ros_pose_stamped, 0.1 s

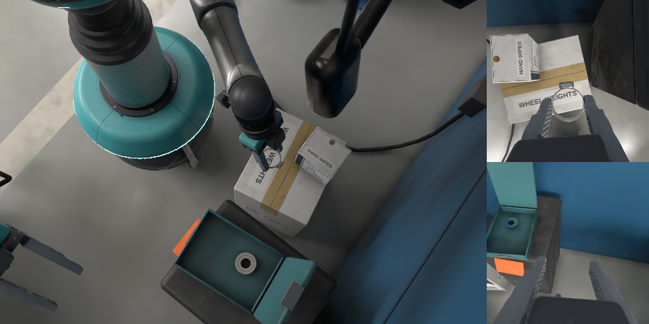R 484 -81 734, 47 56 -68, 77 -63 1, 52. L 273 281 545, 18 17 -97, 74 -68 2, 38. Camera 516 195 1473, -25 3 -97, 13 99 0
right_pose: {position: {x: 0.4835, y: -0.0812, z: 0.7345}, orientation: {x: -0.828, y: -0.394, z: -0.362, w: 0.168}}
right_gripper: {position: 0.0523}
left_pose: {position: {x: 0.2726, y: 0.2812, z: 0.5453}, orientation: {x: -0.908, y: -0.400, z: -0.119, w: 0.043}}
left_gripper: {position: 0.0380}

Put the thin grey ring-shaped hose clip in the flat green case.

right_pose: {position: {x: 0.4837, y: -0.0814, z: 0.7344}, orientation: {x: -0.828, y: -0.393, z: -0.362, w: 0.169}}
left_pose: {position: {x: 0.3101, y: 0.2673, z: 0.5793}, orientation: {x: -0.907, y: -0.401, z: -0.118, w: 0.041}}
left_gripper: {position: 0.0303}
